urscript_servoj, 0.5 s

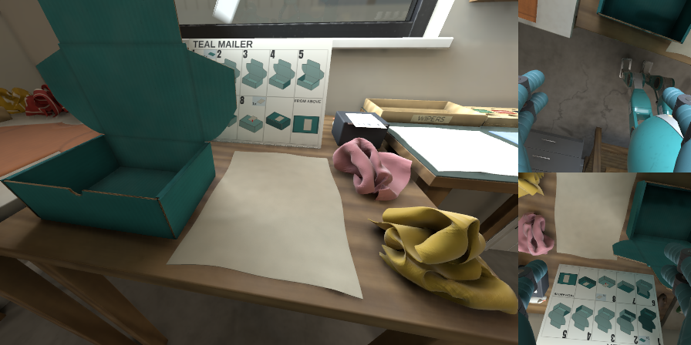R joints 121 33 -56 81 103 -112 -13, 446 19 394, 3 0 -100, -4 100 0, 112, tips 0 -65 146, 12 64 147, -12 64 147. L joints 77 101 -23 120 -59 112 -34, 326 345 371, 0 0 -100, 9 -100 0, 112, tips 0 65 146, 12 -64 147, -12 -64 147. Torso joints 447. Base. Head 0 35. Camera 193 0 246, 82 0 -57, 0 -100 0
servoj([2.1053, 0.5831, -0.9825, 1.4196, 1.7998, -1.9555, -0.2199]) # right
rq_move(29) # right
set_thumb([0.000, -0.065, 0.146]) # right
set_index([0.012, 0.064, 0.147]) # right
set_middle([-0.012, 0.064, 0.147]) # right
servoj([1.3430, 1.7628, -0.3993, 2.0953, -1.0283, 1.9546, -0.5865]) # left
rq_move(28) # left
set_thumb([0.000, 0.065, 0.146]) # left
set_index([0.012, -0.064, 0.147]) # left
set_middle([-0.012, -0.064, 0.147]) # left
set_torso([0.447])
set_base([0.000, 0.000, 0.0000])
set_head([0.0006, 0.6100])

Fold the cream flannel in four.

servoj([2.1029, 0.7592, -1.1555, 1.5583, 1.8331, -1.7784, -0.4032]) # right
rq_move(92) # right
set_thumb([0.000, -0.053, 0.145]) # right
set_index([0.012, 0.042, 0.146]) # right
set_middle([-0.012, 0.042, 0.146]) # right
servoj([1.4083, 1.5487, -0.5416, 2.2595, -1.1344, 1.8651, -0.0220]) # left
rq_move(88) # left
set_thumb([0.000, 0.053, 0.146]) # left
set_index([0.012, -0.044, 0.147]) # left
set_middle([-0.012, -0.044, 0.147]) # left
set_head([-0.0008, 0.6084])
